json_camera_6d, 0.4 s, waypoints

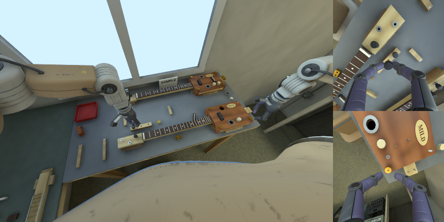R 506 22 628, 0 54 84, 21 -82 53, 25, tips 0 -21 146, 0 21 146. L -179 66 595, 0 53 85, -87 -42 27, 14, tips 0 15 146, 0 -15 146. Base. Head -14 57. Camera 646, 0 -54 -84
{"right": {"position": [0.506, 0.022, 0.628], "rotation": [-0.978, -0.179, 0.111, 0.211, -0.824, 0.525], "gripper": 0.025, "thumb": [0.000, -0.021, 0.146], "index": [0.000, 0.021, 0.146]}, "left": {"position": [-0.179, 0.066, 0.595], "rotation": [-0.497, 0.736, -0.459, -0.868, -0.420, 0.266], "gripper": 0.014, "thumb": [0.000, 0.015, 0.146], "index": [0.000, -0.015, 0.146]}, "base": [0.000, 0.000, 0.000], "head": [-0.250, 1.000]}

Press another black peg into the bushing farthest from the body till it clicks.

{"right": {"position": [0.505, 0.022, 0.627], "rotation": [-0.978, -0.179, 0.112, 0.211, -0.824, 0.525], "gripper": 0.026, "thumb": [0.000, -0.021, 0.145], "index": [0.000, 0.021, 0.146]}, "left": {"position": [-0.228, 0.109, 0.566], "rotation": [-0.498, 0.732, -0.465, -0.867, -0.418, 0.270], "gripper": 0.001, "thumb": [0.000, 0.003, 0.140], "index": [0.000, 0.004, 0.138]}, "base": [0.000, 0.000, 0.000], "head": [-0.249, 1.000]}
